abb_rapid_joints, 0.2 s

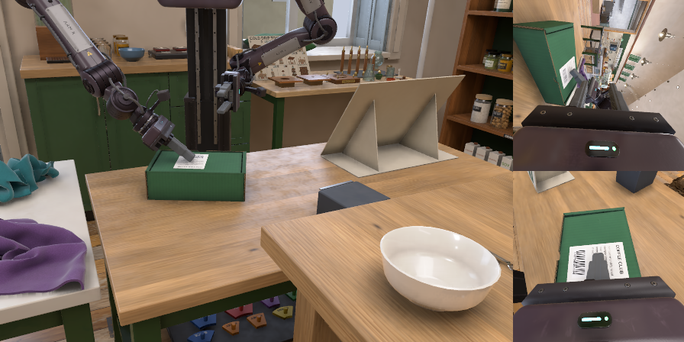R joints 61 35 -120 86 -5 15 -134, 391 1 92, 0 77 -64, 100 0 0, 0. L joints -29 33 -73 104 70 21 -72, 238 73 198, 97 -21 -11, 11 0 99, 40. Torso joints 901. Base. Camera 1432 162 484, -92 1 -38, 0 100 3
T_ROB_R: MoveAbsJ [61.5,34.9,-120.1,85.6,-4.9,15.4,-133.6], vmax, fine, tool0;
T_ROB_R: g_MoveTo 0.0;
T_ROB_L: MoveAbsJ [-28.7,33.5,-73.4,103.5,69.9,21.1,-72.4], vmax, fine, tool0;
T_ROB_L: g_MoveTo 40.0;
Set_torso [900.8];
Set_base [0.0,0.0,0.0];

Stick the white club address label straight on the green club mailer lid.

T_ROB_R: MoveAbsJ [62.5,36.6,-120.3,89.2,-5.5,13.4,-133.5], vmax, fine, tool0;
T_ROB_L: MoveAbsJ [-28.7,33.3,-73.4,103.2,70.0,21.4,-72.2], vmax, fine, tool0;
